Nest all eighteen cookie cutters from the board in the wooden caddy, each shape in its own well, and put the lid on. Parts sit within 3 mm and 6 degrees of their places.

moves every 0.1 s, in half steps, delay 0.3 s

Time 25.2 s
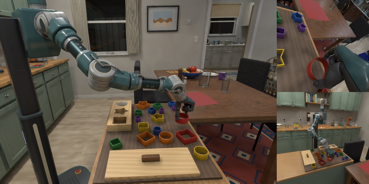C520 R560601437501600499573500568046t515504625i514586625m506544566r490540560l479540554e466536396

R399494565
R397496569
R399498568t501513500r499502499
R399500568
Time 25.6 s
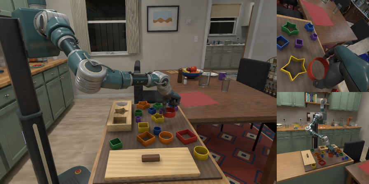C520 R543599449502600499573500568046t515504625i514586625m506544564r490541557l478541552e459535387

R399498568
R397498569
R399500568
R399502568
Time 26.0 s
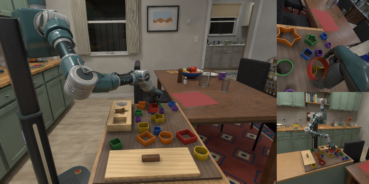C520 R522598464502600499573499568046t515504625i514586625m506545563r490543556l478541551e451540385

R400502570
R400504570
R402504566
R411504561
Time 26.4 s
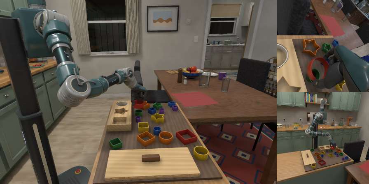C520 R500599479502600499573499568046t515504625i514586625m506545563r490543556l478541551e442549389

R423504554
R442504540
R462502525
R481502511
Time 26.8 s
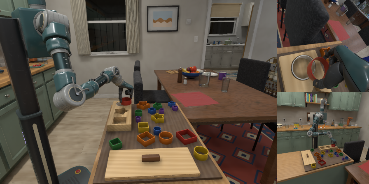C520 R480600493502600499573499568046t515504625i514586625m506545563r490543556l478541551e432560398

hold
hold
hold
hold
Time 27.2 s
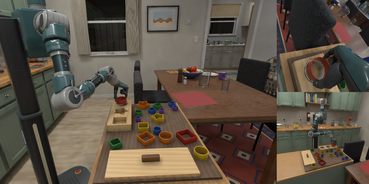C520 R474601497502600499573500568046t515504625i514586625m506545563r490543556l478541551e428563403

R498500501
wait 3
R501500502
R504502502
R503502501
R500502500
R497506499
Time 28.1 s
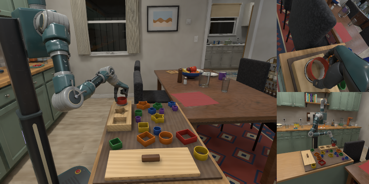C520 R474601498501600499573500568046t515504625i514586625m506545563r490543556l478541551e428563404

R496510500
R496514500
R498518501
R497520502
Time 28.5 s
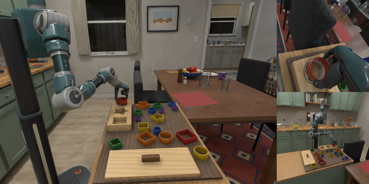C520 R475602498501600499573500568046t515504625i514586625m506545563r490543556l478541551e428563404

R494518501
R496512500
R497504499
hold
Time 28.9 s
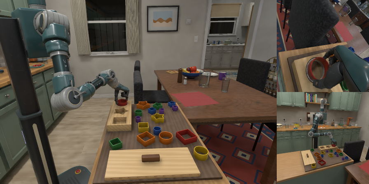C520 R475606498501600499573500568046t515504625i514586625m506545563r490543556l478541551e427564404

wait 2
R500500500t500509500i501491500
Rt500503500i500497500
R499498498500498500500t500499500i500501500
R497498499t500499500
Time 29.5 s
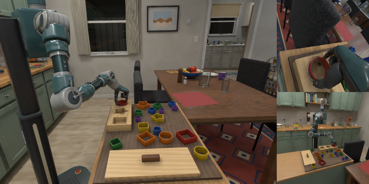C520 R474607498501600499573500568046t515504625i514586625m506545563r490543556l478541551e426564404

R498498501500500500500t500498500i500502500
R497490502t500498500i500502500
R499482498t500499500i500501500
R509478483t500501500i500502500m500499503r500499502l500499501
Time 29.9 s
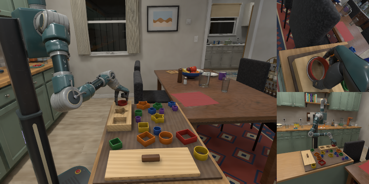C520 R475607497501600499572500569049t515503624i514588625m506545563r490543556l478541551e427564403

R522480466m500500506r501496503l501497503
R538484442m500498507r500499505l501498505
R550490423m500500506r500499504
R559494408m500500505r500500507
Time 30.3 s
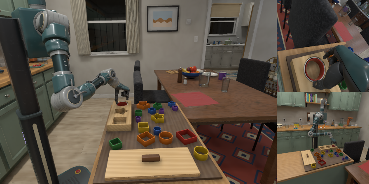C520 R476604495501600499573500569050t515502624i514590625m506544564r490543557l478541551e428563402

R563496403m500501504r500499505l500501503
R564498401
R564500401r500500502l500500502
R567500401l500500502
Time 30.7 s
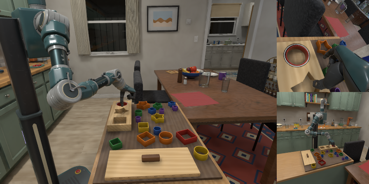C520 R488602478501600499573500569050t515503624i514590625m506544572r490540563l479539556e432553389

R567500401499502498500
R564500401l501500501
R564502401
R565504402
